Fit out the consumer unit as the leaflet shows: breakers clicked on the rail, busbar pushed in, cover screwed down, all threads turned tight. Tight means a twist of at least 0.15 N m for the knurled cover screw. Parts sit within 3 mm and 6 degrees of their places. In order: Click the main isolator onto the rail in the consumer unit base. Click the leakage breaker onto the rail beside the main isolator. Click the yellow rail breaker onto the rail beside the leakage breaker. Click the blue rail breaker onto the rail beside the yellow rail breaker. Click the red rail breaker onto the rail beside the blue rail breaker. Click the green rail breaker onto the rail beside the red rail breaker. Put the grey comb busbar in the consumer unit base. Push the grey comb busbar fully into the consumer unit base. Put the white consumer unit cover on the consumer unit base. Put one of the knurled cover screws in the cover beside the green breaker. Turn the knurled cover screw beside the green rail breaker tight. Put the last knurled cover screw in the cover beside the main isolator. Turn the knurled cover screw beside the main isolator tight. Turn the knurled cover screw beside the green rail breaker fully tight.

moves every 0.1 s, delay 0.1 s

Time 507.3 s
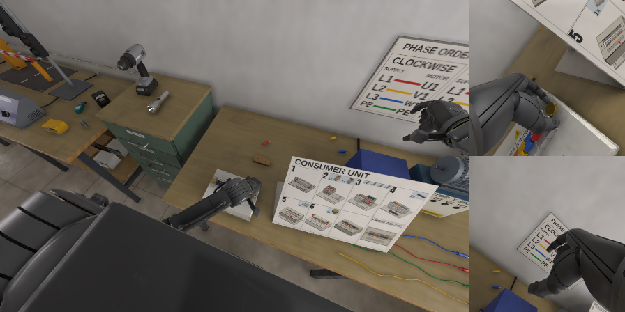C555 R612578330518589543534454582042t513502604i513577605m505537563r492534556l482533550e625557222 L518662318500600500435500424016t513481604i512441605m505463562r492466555l482467550e435624267 E522555

Lm500500501
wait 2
L500500499500496500500i501500500
L500500499500492499500
L500500498500487499500
L500499498500482499500
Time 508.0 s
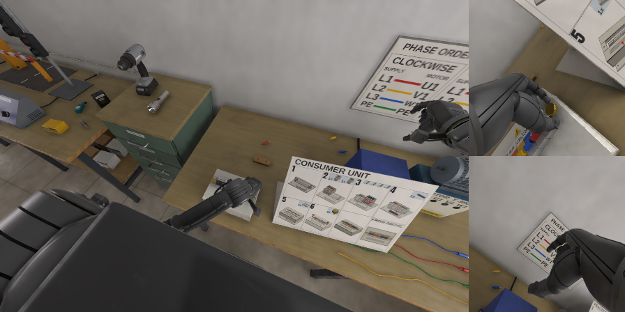C555 R612578330518589543534454582042t513502604i513577605m505537563r492534556l482533550e625557222 L518662318500600500438500421016t512481604i513441605m505463562r492466555l482467550e436624266 E522555

L499499499500479500500i499500500
L499499499500476500500
L499500499500476500500
L499500499500477500500
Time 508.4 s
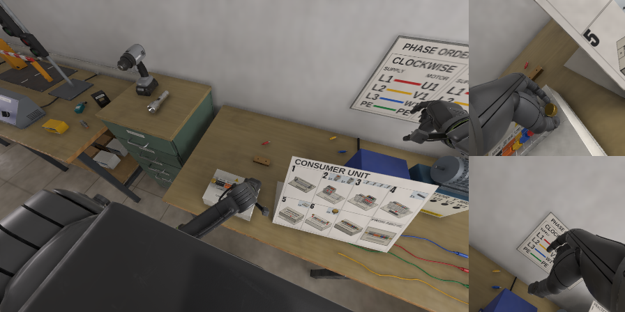C555 R612578330518589543534454582042t513502604i513577605m505537563r492534556l482533550e625557222 L518662318501600500461500408016t512481604i512440605m505463562r492466556l482467550e444626258 E522555

L499500499500478500500
L498499499500480501500
L499499499500483501500
L499499500501487501500
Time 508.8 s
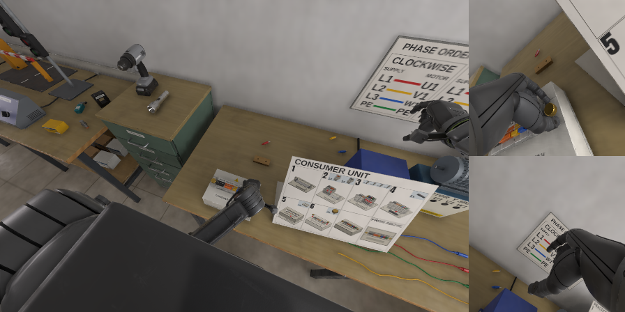C555 R612578330518589543534454582042t513502604i513577605m505537563r492534556l482533550e625557222 L518662318501600499480500402016t512481604i512440605m505463562r492466555l482467550e449626254 E522555

L499500500501492500500
hold
L499500499500498500500
hold
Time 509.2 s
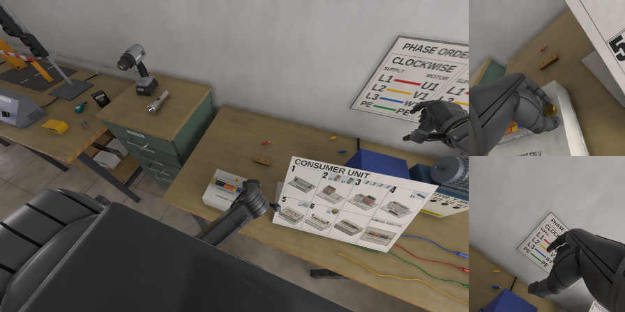C555 R612578330517589543534454582042t513502604i513577605m505537563r492534556l482533550e625557222 L518662318500600500489500401016t512481604i512440605m505463562r492466555l482467550e453626252 E522555

hold
hold
Lt500498500i500503500
Lt500496500i500505500
hold
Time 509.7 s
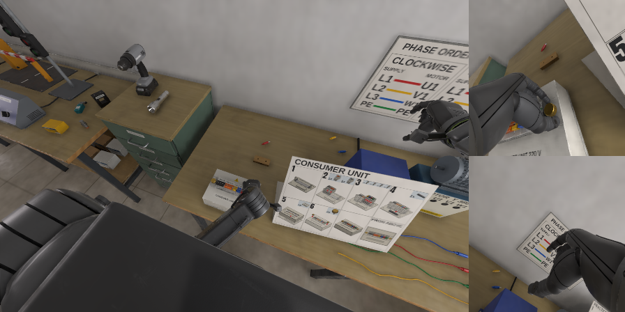C555 R612578330517589543534454582042t513502604i513577605m505537563r492534556l482533550e625557222 L518662318500600500490500401015t513480604i512441605m505463562r492466555l482467550e453626251 E522555

Lt500496500i500505500
Lt500497500i501505500
Lt500497500i501505500
Lt500502500
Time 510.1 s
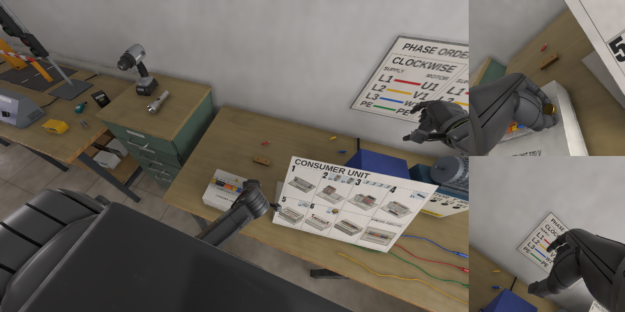C555 R612578330518589543534454582042t513502604i513577605m505537563r492534556l482533550e625557222 L518662318500600500490500401009t513477604i513446606m505463562r492466555l482467550e453626251 E522555

Lt501489497i502512496m500500499r500500499l500500499
Lt502477492i504522490m500500497r500500497l500500498
Lt504469486i506530483
Li506529485m500500497l501500498
Lt504470486m500500497r500500498l501499498
Li506529484r500500498
Lm500500497r500500498l500500498
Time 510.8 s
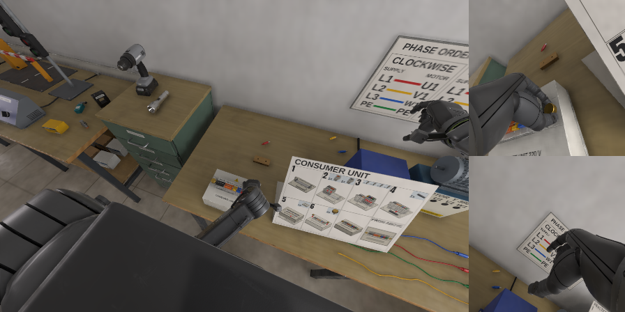C555 R612578330517589543534454582042t513502604i513577605m505537563r492534556l482533550e625557222 L518662318500600500490500401006t513474604i513449605m505463558r492466552l483467547e453626251 E522555

L499499500500501500500
L499499500500505500500m500500498r500500498l500500498
L499499500500509500500m500500498r500500498
L499499500500513500500
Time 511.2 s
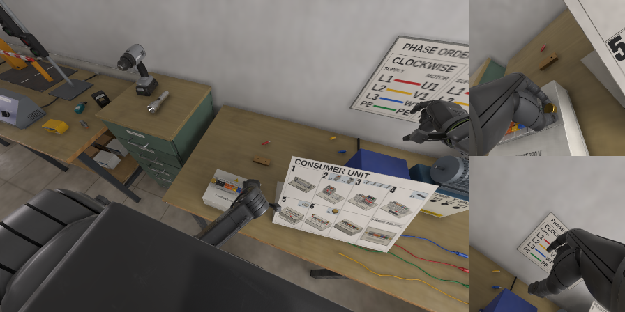C555 R612578330517589543534454582042t513502604i513577605m505537563r492534556l482533550e625557222 L518662318500600500487500401006t513474604i513449605m506463555r492466550l482467545e453626252 E522555

L499499500500515499500
L499499500500516499500m500499498r499499499l500499499
L499499500500516499500
L500499500500515500500e483499515
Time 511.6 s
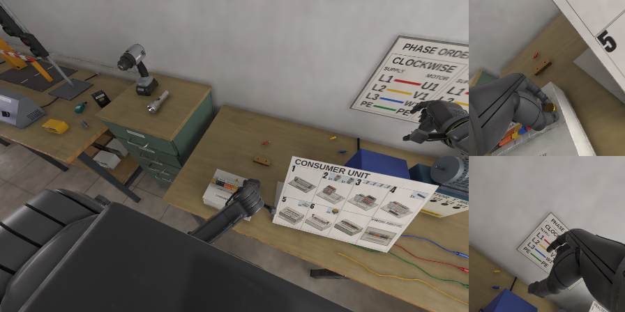C555 R612578330518589543534454582042t513502604i513577605m505537563r492534556l482533550e625557222 L518662318500600500472500404006t515474604i513449605m506462553r492466548l482466544e449626254 E522555

L500499499500515500500
L500499499500516500500t499471486r500499499l500499499
L500499499500516500500
L499499500500516499500
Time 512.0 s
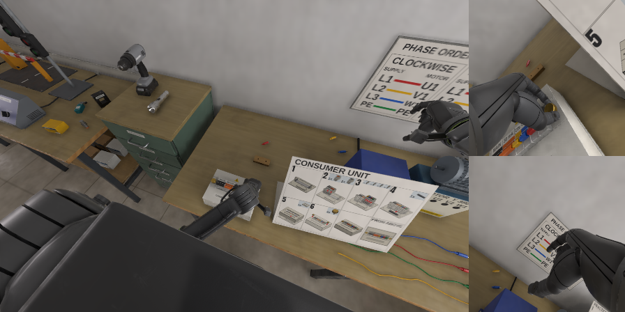C555 R612578330517589543534454582042t513502604i513577605m505537563r492534556l482533550e625557222 L518662318500600500454500411006t516474604i513449605m506462552r491465547l482465543e442626260 E522555

L499499500500516499500
L499499500500515499500
L499499500500515500500t497471487r500499500
L499499500500511500500
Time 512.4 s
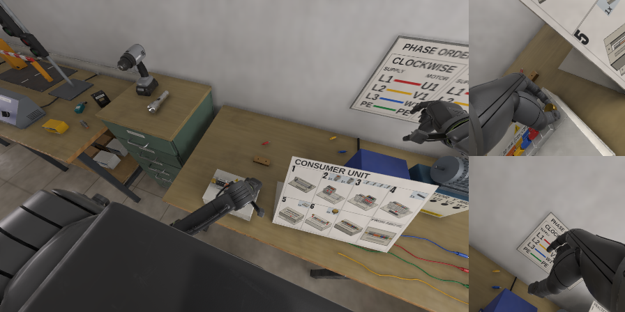C555 R612578330518589543534454582042t513502604i513577605m505537563r492534556l482533550e625557222 L519662318500600500442500419006t518474604i513449605m506462552r492465547l482465543e439625263 E522555

hold
Lt494472487i506530484
hold
hold
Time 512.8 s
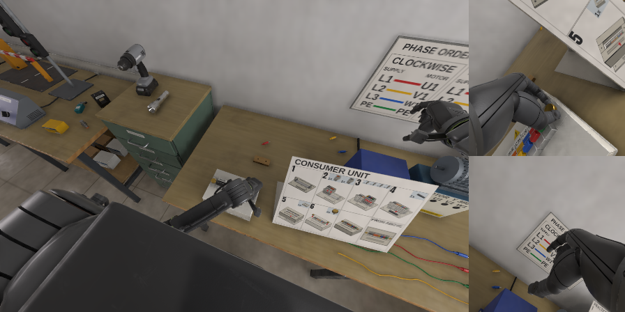C555 R612578330517589543534454582042t513502604i513577605m505537563r492534556l482533550e625557222 L519662318500600500436500423005t517474604i513450605m506462552r492464547l482465543e436624266 E522555

hold
hold
L498500500t495471486
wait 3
Lt496475489i505525487
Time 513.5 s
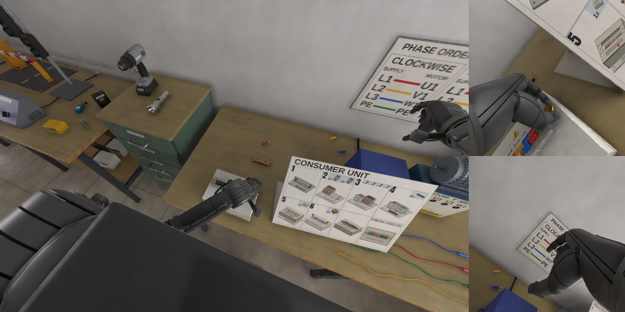C555 R612578330517589543534454582042t513502604i513577605m505537563r492534556l482533550e625557222 L519662318500600500436500423005t516474604i513450605m506462552r492464547l482465543e436624266 E522555

Lt497489497i502511496
Lt500501500i500499500
Lt500501500i500499500
L498500500t500501500i500499500
Lt499501500i500498500
Lt499504500i500496500
Lt496506500i499493500m500500502r500501504l500501501
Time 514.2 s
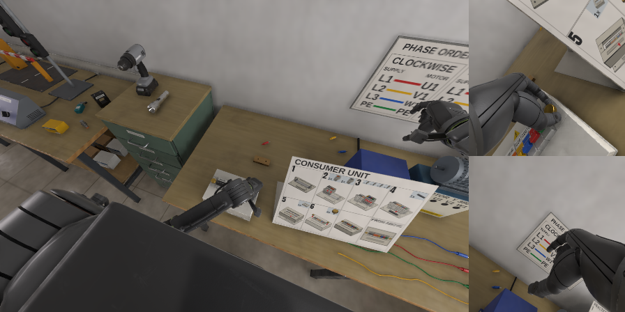C555 R612578330517589543534454582042t513502604i513577605m505537563r492534556l482533550e625557222 L519662318500600500436500423009t517477604i513447605m506462552r492464547l482465543e436624266 E522555

Lt496505500m500502506r500501503l500502504
Lt497502500m500501507r500502506l500501503
Li500499500r500501504l501501505
Lt499499500m500500504r500501504
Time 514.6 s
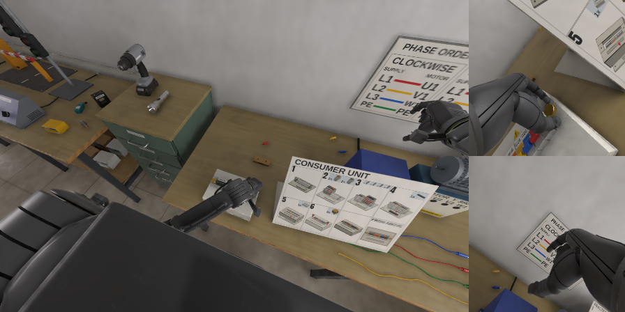C555 R612578330517589543534454582042t513502604i513577605m505537563r492534556l482533550e625557222 L519662318500600500436500423017t514482604i512441605m506464557r492465551l482466546e437624266 E522555

Ll500501503
hold
Lm500500501r500500501l500500501
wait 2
L498488499502500498500
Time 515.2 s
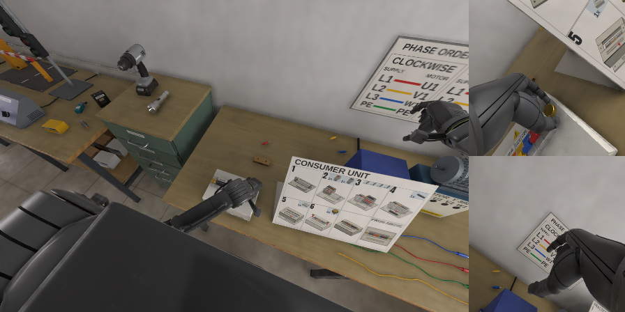C555 R612578330518589543534454582042t513502604i513577605m505537563r492534556l482533550e625557222 L519662318500600500436500423016t513481604i513440605m506464562r492466555l482467550e437624266 E522555

L496476500503500496500
L490467503505499495500
L483463508506498495500t500503500i500497500
L470465516507497497500t500509500i500491500
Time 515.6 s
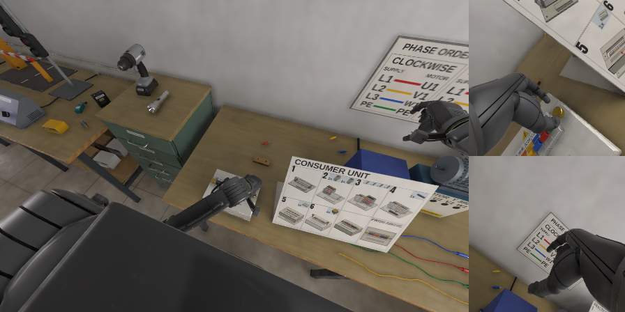C555 R612578330517589543534454582042t513502604i513577605m505537563r492534556l482533550e625557222 L517656319504600503436505423016t513481604i513440605m506464562r492466556l482467550e435624266 E522555

L459469523508495498500t500514500i500486500
L450472528509494499500t500517500i500484500
L446473531509494499500t500518500i500483500
L445473531509494500500
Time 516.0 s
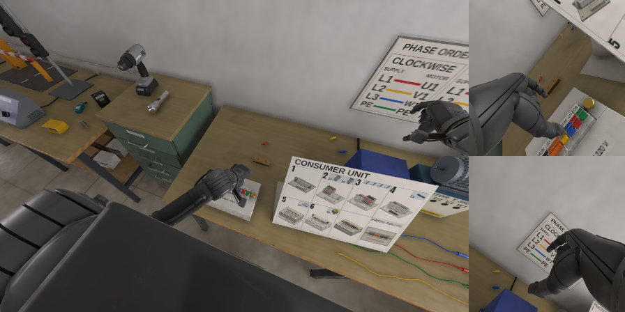C555 R612578330517589543534454582042t513502604i513577605m505537563r492534556l482533550e625557222 L505646326506599512440513421040t513497605i512424606m506464562r492466556l482467550e426621266 E522555

L445473531509494500500
L445474531509493500500
L445474532509493499500
L445474531509493500500
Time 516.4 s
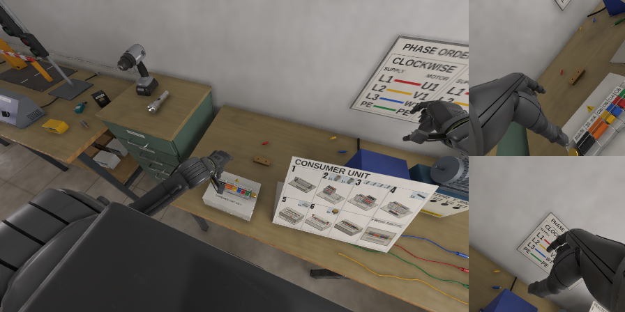C555 R612578330517589543534454582042t513502604i513577605m505537563r492534556l482533550e625557222 L489638337506597522446521419054t512506604i512415605m506464562r492466556l482467550e413615268 E522555

L445474531509494500500e462470502
L445473531509494500500
L447474530509494500500
L453477527508494500500
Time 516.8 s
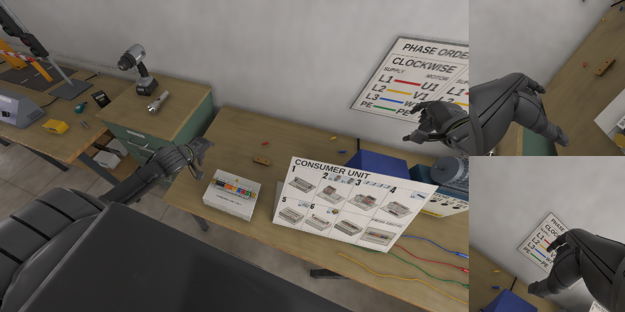C555 R612578330517589543534454582042t513502604i513577605m505537563r492534556l482533550e625557222 L471629347505595531452529418054t513506604i512415605m506464562r492466556l482467550e401606268 E522555

L462481522506495500500
L475487514504497500500
hold
hold
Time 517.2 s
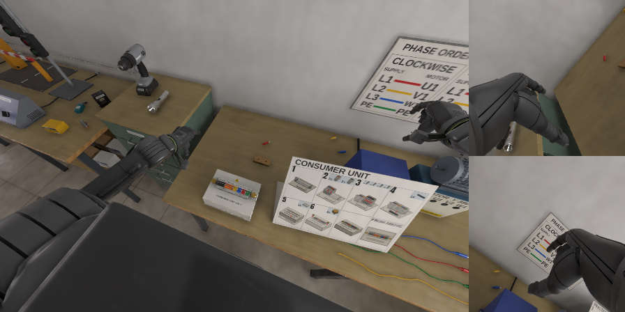C555 R612578330518589543534454582042t513502604i513577605m505537563r492534556l482533550e625557222 L460624354504593537455534417054t513506604i512415605m506464562r492466556l482467550e394599268 E522555

hold
hold
hold
hold
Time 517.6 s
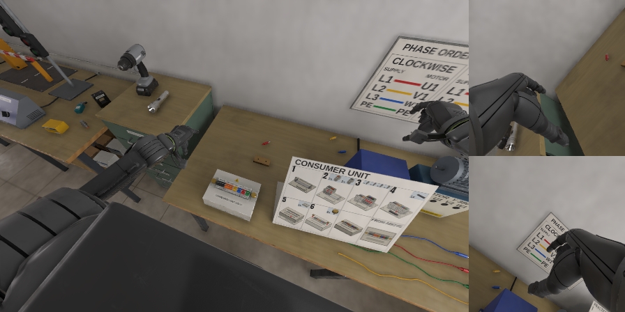C555 R612578330518589543534454582042t513502604i513577605m505537563r492534556l482533550e625557222 L460623355503593537456535417054t513506604i512415605m506464562r492466556l482467550e393599267 E522555

hold
hold
hold
hold
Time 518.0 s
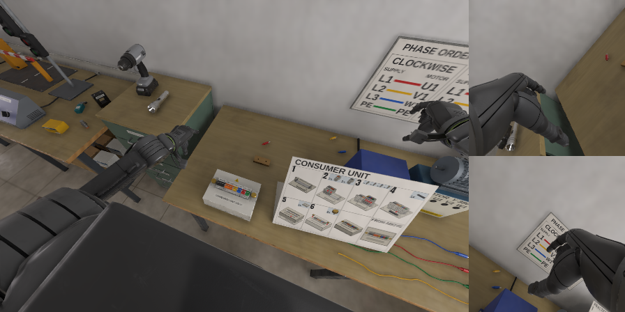C555 R612578330518589543534454582042t513502604i513577605m505537563r492534556l482533550e625557222 L460624355503593537456535417054t513506604i512415605m506464562r492466556l482467550e394599267 E522555

done
